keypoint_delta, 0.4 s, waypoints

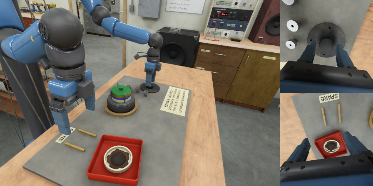R -148 282 320, 0 100 0, 34 0 94, 94. L 85 386 760, 0 100 0, 41 0 91, 54. Base. Camera 1287, 4 52 85, 100 -7 0

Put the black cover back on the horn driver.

R500500500500500500500500500 L500519500501500500501500500 B500500500
